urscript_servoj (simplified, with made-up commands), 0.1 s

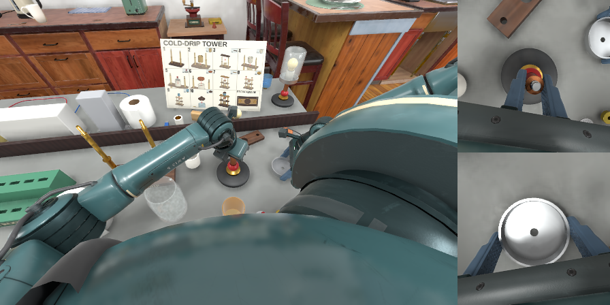R joints 25 105 -77 119 -91 23 -30, 254 -438 15, 22 20 -95, 65 -76 0, 90. L joints 63 -20 -82 73 -127 75 20, 356 -275 111, 14 -39 -91, -94 -34 0, 22. Torso joints 497. Base. Head -38 50. Camera 90 -48 541, 51 -39 -77, -61 -79 0
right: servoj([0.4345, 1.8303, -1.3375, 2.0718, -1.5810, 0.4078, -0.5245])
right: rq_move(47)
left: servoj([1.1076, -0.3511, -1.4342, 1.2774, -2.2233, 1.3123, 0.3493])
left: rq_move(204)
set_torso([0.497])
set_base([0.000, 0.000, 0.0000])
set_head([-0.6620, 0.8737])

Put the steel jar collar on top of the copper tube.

right: servoj([0.4343, 1.8299, -1.3371, 2.0720, -1.5825, 0.4079, -0.5229])
right: rq_move(61)
left: servoj([1.1004, -0.3495, -1.4383, 1.2728, -2.2289, 1.3073, 0.3457])
left: rq_move(218)
set_base([0.000, 0.000, 0.0002])
set_head([-0.6604, 0.8734])
